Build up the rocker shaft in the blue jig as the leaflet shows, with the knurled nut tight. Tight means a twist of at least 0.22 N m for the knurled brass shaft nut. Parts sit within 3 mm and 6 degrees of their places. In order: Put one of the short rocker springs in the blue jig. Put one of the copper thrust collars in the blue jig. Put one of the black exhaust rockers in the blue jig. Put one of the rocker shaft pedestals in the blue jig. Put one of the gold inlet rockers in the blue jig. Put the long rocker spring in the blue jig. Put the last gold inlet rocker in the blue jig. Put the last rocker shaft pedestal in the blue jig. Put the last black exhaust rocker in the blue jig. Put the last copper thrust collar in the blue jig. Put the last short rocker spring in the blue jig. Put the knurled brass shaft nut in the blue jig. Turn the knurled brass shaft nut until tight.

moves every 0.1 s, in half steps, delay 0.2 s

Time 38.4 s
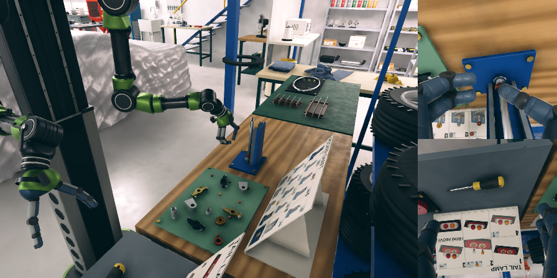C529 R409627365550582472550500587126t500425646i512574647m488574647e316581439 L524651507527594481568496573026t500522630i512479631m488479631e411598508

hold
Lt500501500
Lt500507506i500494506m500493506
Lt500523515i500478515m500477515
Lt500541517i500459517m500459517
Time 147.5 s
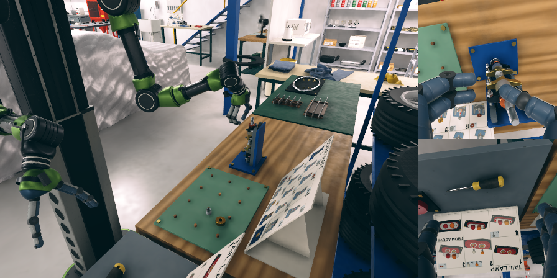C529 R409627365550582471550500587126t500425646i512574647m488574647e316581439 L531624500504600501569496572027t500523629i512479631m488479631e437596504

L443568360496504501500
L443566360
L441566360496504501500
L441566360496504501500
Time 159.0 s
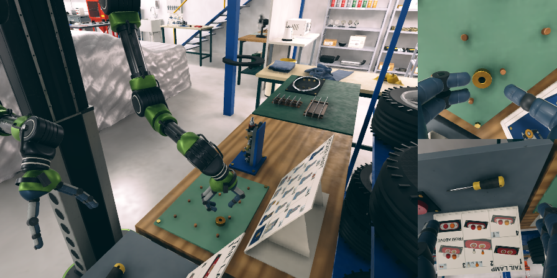C529 R409627365550582472550500587126t500425646i512574647m488574647e316581439 L510662411500600500599500513039t500529629i512472631m488472631e442590476

hold
hold
hold
hold
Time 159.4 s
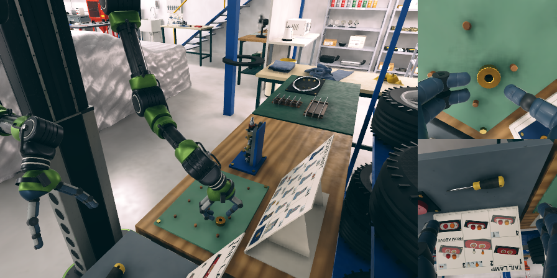C529 R409627365550582472550500587126t500425646i512574647m488574647e316581440 L509667408500600501599500511039t500529629i512472631m488472631e443588474

hold
L501498501
L503498503
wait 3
L500510503
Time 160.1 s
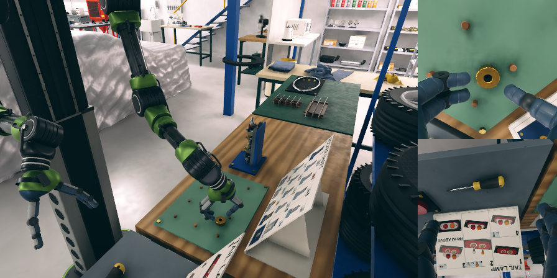C529 R409627365550582472550500587126t500425646i512574647m488574647e316581440 L509667408500600500599500511039t500529629i512472631m488472631e443588474

L500520503
L501530504
L503530503
L503526503
L500520503t500496500i500504500m500504500
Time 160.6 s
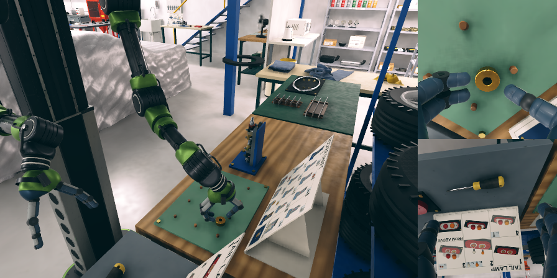C529 R409627365550582472550500587126t500425646i512574647m488574647e316581440 L509670408500600501599500511039t500529629i512472631m488472631e444588473

L500514503t500495500i500505500m500505500
Li500505500m500505500
Lt500495500i500505500m500505500
L499500501t500495500i500505500m500505500
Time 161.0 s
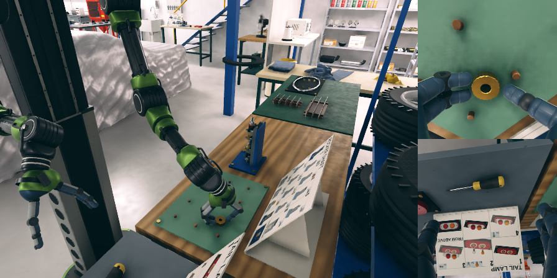C529 R409627365550582472550500587126t500425646i512574647m488574647e316581440 L510674408500600500599500511034t500526629i512475631m488475631e445587472

Li500505500m500505500
Lt500500499i500501499m500501499
Lt500498498i500502498m500502498
L500496503t500495497i500503498m500503498
L501470504m500504498
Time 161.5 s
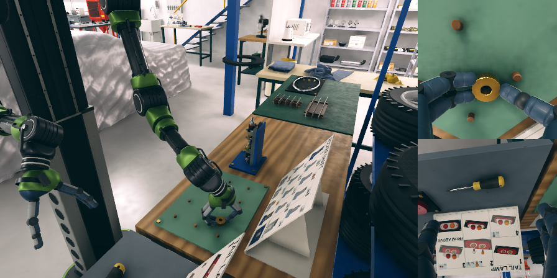C529 R409627365550582472550500587126t500425646i512574647m488574647e316581440 L509674408500600500599500511027t500523629i512479631m488478631e445587471

L502440511500496500500t500494498
L512412538500486500500i500504499
L524396570499474501500
L535394600499462501500
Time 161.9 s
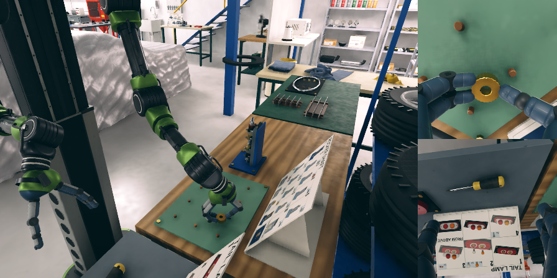C529 R410627365550582472550500587126t500425646i512574647m488574647e316581440 L510669409500600500599500512026t500522629i512479630m488479630e444588473

L544398619500452500500
L547404629500444500500
L550408635501440501500
L551410636501436501500
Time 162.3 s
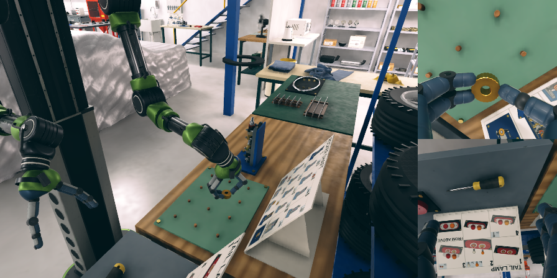C529 R409627365550582472550500587126t500425646i512574647m488574647e316581440 L515653424500600499595500532026t500521629i512479631m488478630e441592481

L550410638501434501500
L550410638501432499500
L550408638500430497500
L551408639499430493500
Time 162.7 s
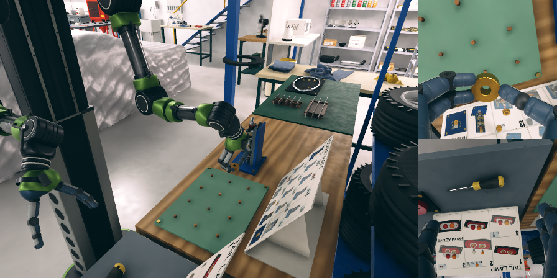C529 R410627365550582472550500587126t500425646i512574647m488574647e316581440 L524639444500600499578501562026t500521629i512479631m488478630e443593488

L551410639495432488500
L552414641494434484500
L551420642494438481500
L552430644495444483500
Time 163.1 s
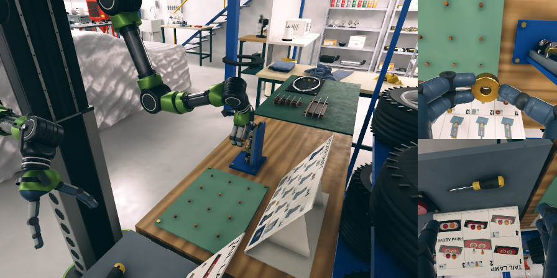C529 R409627365550582472550500587126t500425646i512574647m488574647e316581440 L532625466505600498550500586026t500521629i512479631m488478630e447592491

L551444642497450487500
L547464632500460500500
L542482615502470511500
L532494584503482521500
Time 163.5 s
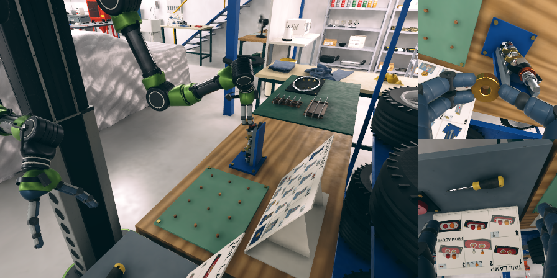C529 R409627365550582472550500587126t500425646i512574647m488574647e316581440 L540614488514599497522500598026t500521629i512479631m488478630e451591496

L522496555504490526500
L512498529
L503496513502498511500
hold
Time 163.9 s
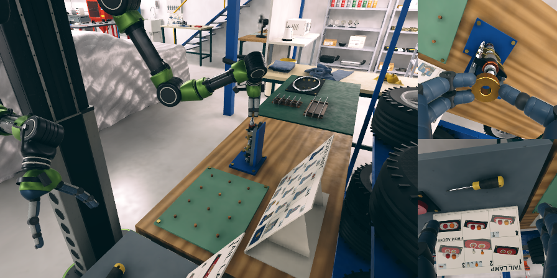C529 R410627365550582472550500587126t500425646i512574647m488574647e316581440 L546613501503600499512500599026t500521629i512479631m488478630e461588499

hold
hold
hold
hold
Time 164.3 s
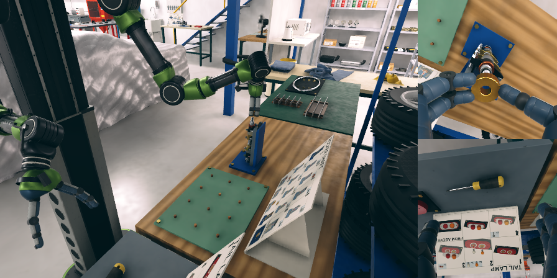C529 R409627365550582472550500587126t500425646i512574647m488574647e316581440 L546613502500600500511500599026t500521629i512479631m488478630e464586499

hold
hold
L496498498
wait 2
Lt500496499i500505498
hold
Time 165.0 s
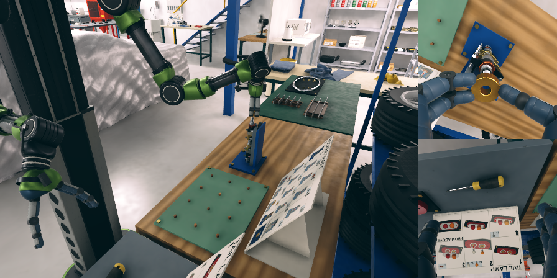C529 R410627365550582472550500587126t500425646i512574647m488574647e316581440 L546613502500600500511500599026t500521629i512479631m488478630e464586499

hold
L497506500
L499514501
L496518501
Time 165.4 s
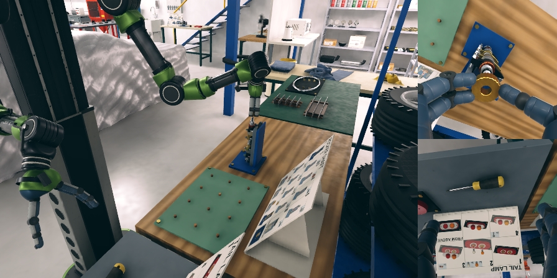C529 R410627365550582472550500587126t500425646i512574647m488574647e316581440 L546613502500600500511500599026t500522629i512479631m488478630e464586499

L499518501
L497518500
L497516500
L497516500
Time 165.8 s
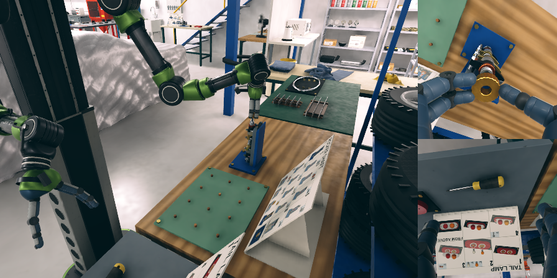C529 R410627365550582472550500587126t500425646i512574647m488574647e316581440 L546616502500600500511500599026t500522629i512479631m488478630e463587500

L497514500500506500500
L497510500500536500500
L497506500500570500500
L500502500501596499500
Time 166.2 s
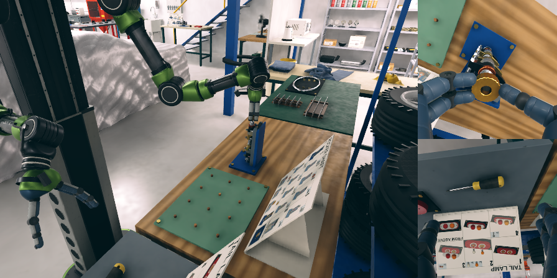C529 R410627365550582472550500587126t500425646i512574647m488574647e316581440 L546619502500600500512500599026t500522629i512479631m488479630e462587500

L500500500501608499500
L500500500500614497500
L499500499500616497500
L499500499500616497500
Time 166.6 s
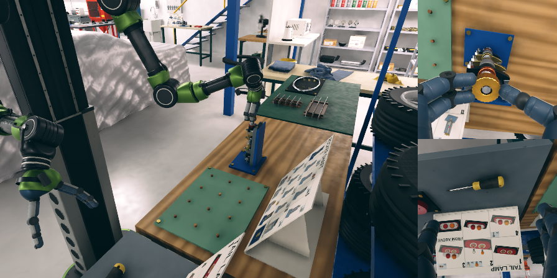C529 R409627365550582472550500587126t500425646i512574647m488574647e316581439 L546620502499600500552500586026t500522629i512479630m488479630e456590501

L499500499500610497500t500496498i500503498m500502499
L500500500500580497500t500499500i500501500m500501500
L500500500500546497500t500501500i500499500m500499500
Lt500502500i500498500m500498500
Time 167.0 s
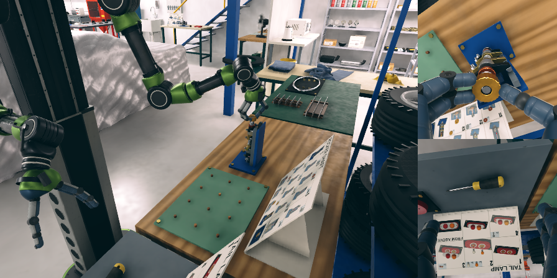C529 R409627365550582472550500587126t500425646i512574647m488574647e316581439 L546620502499600500592501539026t500522629i512479630m488479630e449593504

Lt500504500i500497500m500497500
Lt500505500i500496500m500495500
Lt500512504i500488504m500488505
Lt500518515i500481515m500481516
